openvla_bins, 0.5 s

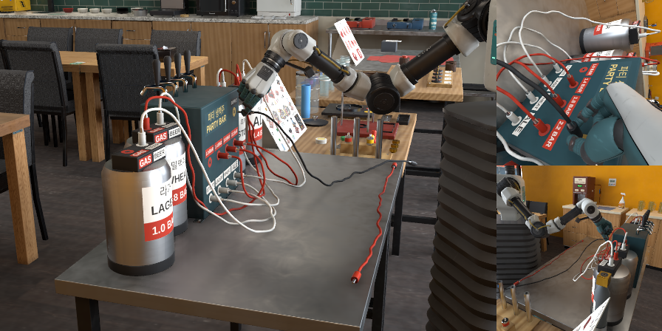R -4 -156 1801, -48 72 51, -29 41 -86, 3, tips 16 33 124, 16 59 125, 7 45 62, -10 43 56, -22 42 51. Base. Camera 630, 0 -95 -30

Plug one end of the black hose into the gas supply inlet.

120 128 131 128 128 128 0 128 128 128 128 128 128 128 128 128 128 128 128 128 128 128 128 128 128
